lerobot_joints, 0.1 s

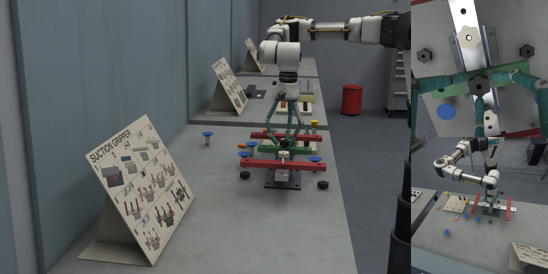R joints 90 43 -98 104 -94 82 -50, 470 -121 139, 1 -1 -100, 37 -93 1, 43, tips 0 -28 199, 24 14 199, -24 14 199. Torso joints 453. Base. Camera 1136 1337 603, -25 -93 -27, -97 26 0
{"j1.pos": 89.6, "j2.pos": 42.7, "j3.pos": -97.9, "j4.pos": 104.0, "j5.pos": -93.5, "j6.pos": 82.2, "j7.pos": -50.4, "grip.pos": 25, "thumb_x.pos": 0.0, "thumb_y.pos": -27.9, "thumb_z.pos": 199.2, "index_x.pos": 24.4, "index_y.pos": 13.8, "index_z.pos": 199.5, "middle_x.pos": -24.1, "middle_y.pos": 14.4, "middle_z.pos": 199.4, "t1.pos": 452.7, "forward.pos": 0.0, "left.pos": 0.0, "turn_left.pos": 0.0}

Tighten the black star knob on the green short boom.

{"j1.pos": 90.5, "j2.pos": 42.8, "j3.pos": -98.8, "j4.pos": 103.8, "j5.pos": -92.5, "j6.pos": 81.7, "j7.pos": -86.4, "grip.pos": 25, "thumb_x.pos": 0.0, "thumb_y.pos": -27.3, "thumb_z.pos": 199.2, "index_x.pos": 24.3, "index_y.pos": 13.7, "index_z.pos": 199.6, "middle_x.pos": -24.3, "middle_y.pos": 14.4, "middle_z.pos": 199.4, "t1.pos": 450.5, "forward.pos": 0.0, "left.pos": -0.1, "turn_left.pos": 0.0}
